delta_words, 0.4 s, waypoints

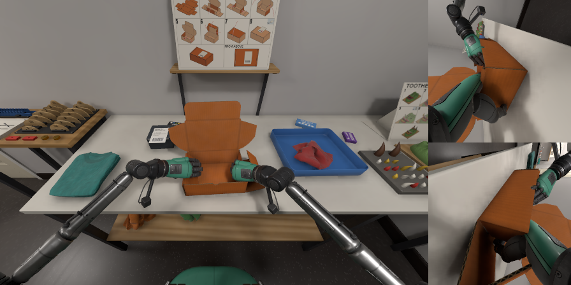R 112 516 370, 10 67 74, -99 10 5, 0, tips 13 37 123, 21 49 125, 5 50 123, -13 50 122, -27 49 109. L -109 509 360, 9 79 61, -100 6 6, 45, tips 16 -31 122, 22 -93 126, 4 -88 125, -12 -87 122, -27 -88 109. Base. Head 0 38. Camera 536, 0 68 73, 100 0 0

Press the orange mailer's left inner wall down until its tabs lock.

R right 4 down 6 away 6 tipaway 2 open 2t500497500i500503500m500503501r500503500l500503500 L left 1 down 9 away 2 tipaway 1 cw 1 close 15t502493498i500503500m500501499r500500500l500500500 B500500500 E502495
